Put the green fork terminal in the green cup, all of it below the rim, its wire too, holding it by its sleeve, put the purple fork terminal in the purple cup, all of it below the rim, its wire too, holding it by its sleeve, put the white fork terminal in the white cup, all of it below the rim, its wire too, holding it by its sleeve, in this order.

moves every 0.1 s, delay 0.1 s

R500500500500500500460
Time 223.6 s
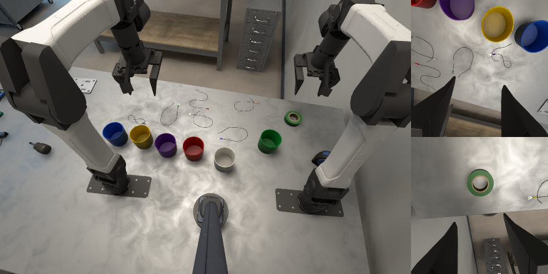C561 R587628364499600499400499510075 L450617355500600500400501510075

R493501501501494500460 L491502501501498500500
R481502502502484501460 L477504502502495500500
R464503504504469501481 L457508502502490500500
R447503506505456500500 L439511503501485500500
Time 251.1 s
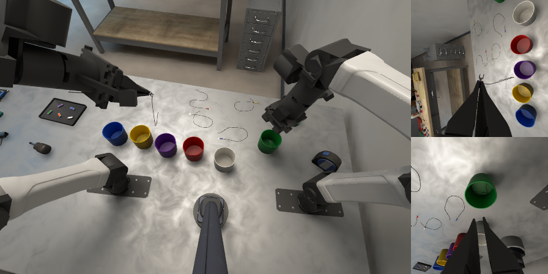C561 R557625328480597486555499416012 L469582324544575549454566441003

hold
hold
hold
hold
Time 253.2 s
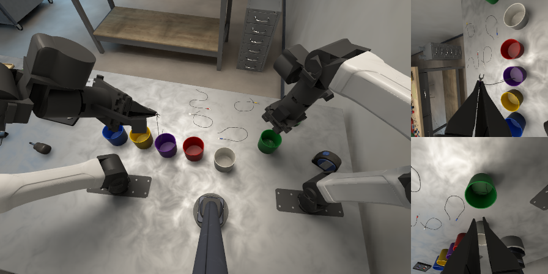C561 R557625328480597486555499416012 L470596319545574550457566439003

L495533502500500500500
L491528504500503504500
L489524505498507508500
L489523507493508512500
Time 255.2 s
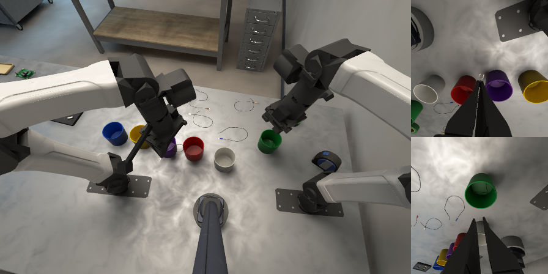C561 R557625328480597486555499416012 L466628307506600496427507568003

L469514531497537498500
L468514541497539496500
L471514546497540495500
L483514552497542494500
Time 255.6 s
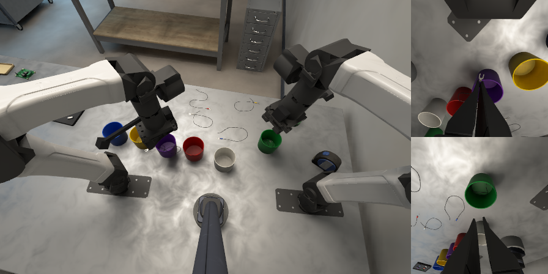C561 R557625328480597486555499416012 L455633319504599489468511594003

L497512552498543493500
L523509539498545491500
L543506517498545489500
L547504488498545488500
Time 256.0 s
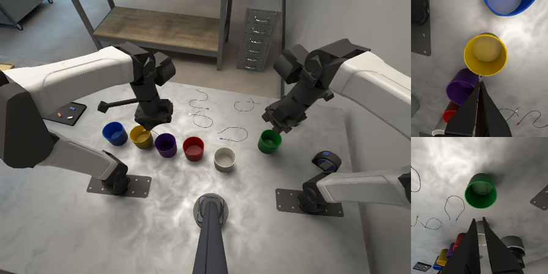C561 R557625328480597486555499416012 L456637336506599484524515596003

L537502467499545487500
L519501464499544486500
L505500474499540487500
L498500486499527491500
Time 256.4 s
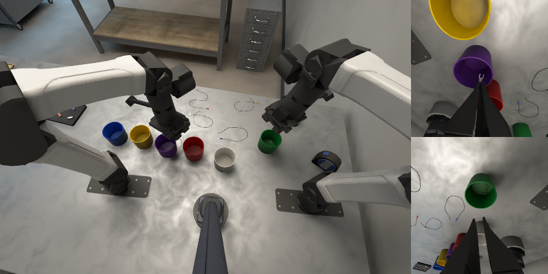C561 R557625328480597486555499416012 L468637327510597478569509572003

L498500494500513496500
hold
hold
L502503502503490502500
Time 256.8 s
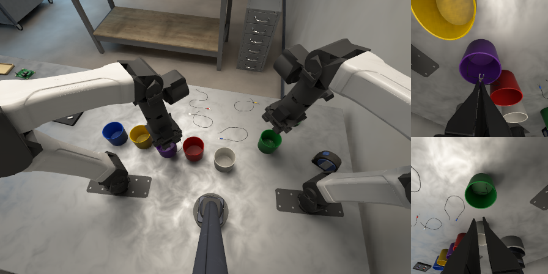C561 R557625328480597486555499416012 L467637324512596476585503553003

L503506505508479505500
L499506506514471509500
L491503504517468511500
L479499501518467513500
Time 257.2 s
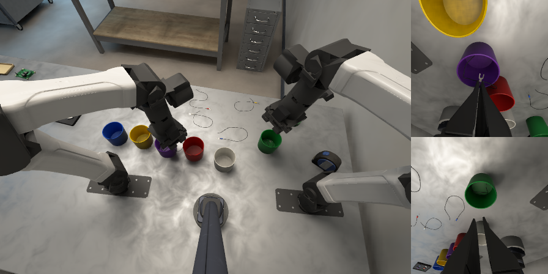C561 R557625328480597486555499416012 L467639326509599490568501573003

L470496498518468515500
L463495498513470518500
L462496497507472521500
L471498493501472523500
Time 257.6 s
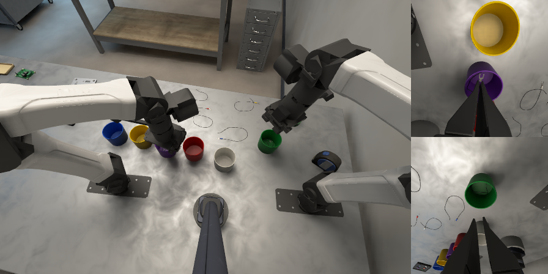C561 R557625328480597486555499416012 L456638325489599510534495594003

L486499487498472523500
L505500482498473518500
L520500481500475510500
L530500488501482495500
